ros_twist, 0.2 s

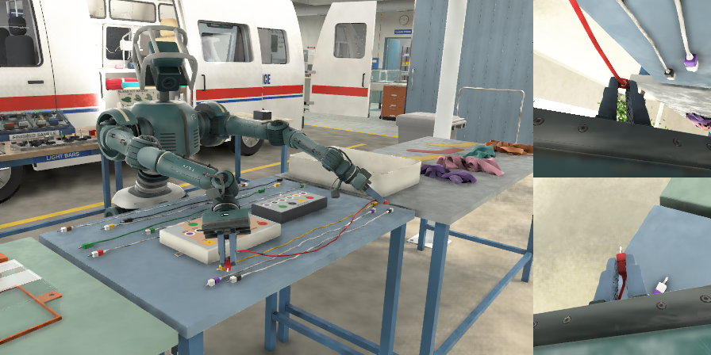R 766 -378 76, 59 -51 -62, -73 -67 -14, 12. L 777 312 74, 63 48 -61, -67 73 -13, 12. Base. Camera 1469 -1053 523, -64 73 -25, 75 66 2

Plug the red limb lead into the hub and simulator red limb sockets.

right_twist: {linear: {x: -0.033, y: 0.094, z: 0.115}, angular: {x: 0.54, y: -0.07, z: -0.46}}
right_gripper: {position: 0.007}
left_twist: {linear: {x: -0.037, y: -0.016, z: 0.112}, angular: {x: -0.54, y: -0.08, z: 0.50}}
left_gripper: {position: 0.006}
cmd_vel: {linear: {x: 0.000, y: 0.000}, angular: {z: 0.00}}
